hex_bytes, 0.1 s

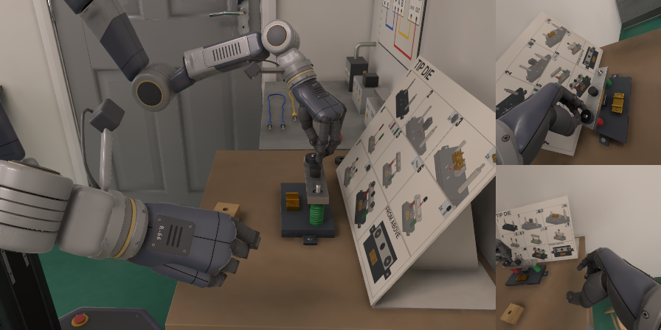R -38 317 430, 24 67 71, 95 0 -32, 31, tips 15 15 125, 15 79 125, 6 44 74, -10 40 66, -21 39 60. L 128 366 773, 4 100 -3, -62 5 78, 0, tips 6 -43 120, 26 -59 128, 6 -51 125, -10 -43 56, -22 -41 51. Base. Camera 468, -1 45 89, 100 3 0

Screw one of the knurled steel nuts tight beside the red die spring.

7FC8037FF800800800AC88008008008008008008008008008008008008008008008017FB7FA7F67FF819FF97FF7F07FE80180F7F9800800800800800800800800800800800800
